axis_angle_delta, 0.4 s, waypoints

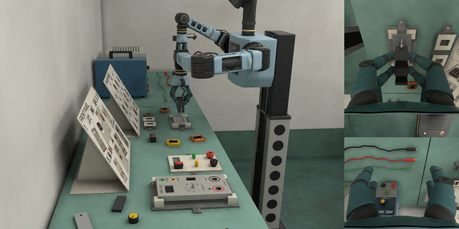R 313 -455 266, 0 0 -100, 0 100 0, 112, tips 19 -66 131, 19 66 131, -19 66 131, -19 -66 131. L 376 23 123, -1 -1 -100, 100 -2 -1, 23, tips 19 19 130, 19 -20 131, -19 -20 131, -19 20 131. Base. Camera 608 1778 635, -10 -94 -31, -99 11 1

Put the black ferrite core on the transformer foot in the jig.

right rotation: -0.63 -0.77 -0.08 0.1
left position: 0.0 -0.1 -1.1; rotation: 0.63 -0.58 0.52 0.2; gripper: 0.8; thumb: 0.0 -2.2 -1.0; index: 0.0 3.5 -2.0; middle: 0.0 3.4 -1.9; ring: 0.0 -3.3 -1.8
base: 0.0 0.0 0.0
